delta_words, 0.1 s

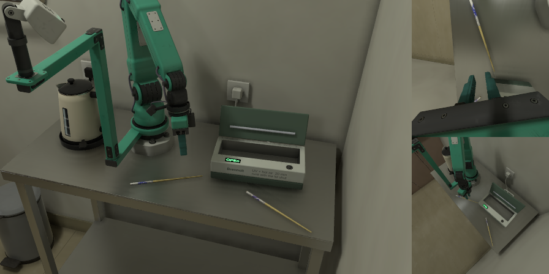R -62 720 1009, 9 98 -16, -6 16 98, 22. Camera 852, 1 56 83, 100 -1 0

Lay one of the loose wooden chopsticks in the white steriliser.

R left 14 down 58 away 7 tipaway 9 ccw 6 tipleft 6
